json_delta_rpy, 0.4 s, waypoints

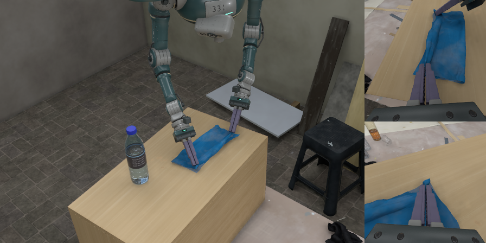R 393 -223 397, 76 7 -64, 9 -100 0, 2. L 265 -14 403, 57 -52 -64, -67 -74 1, 2. Camera 1634 -569 1549, -78 20 -59, 30 95 -8

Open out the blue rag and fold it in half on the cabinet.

{"right": {"position": {"x": -1.5, "y": 1.3, "z": 0.0}, "rotation": {"roll": -0.1, "pitch": 0.0, "yaw": 0.4}, "grip": 0.06}, "left": {"position": {"x": 5.6, "y": 3.3, "z": -5.7}, "rotation": {"roll": 0.1, "pitch": 0.0, "yaw": 0.1}, "grip": 0.05}}
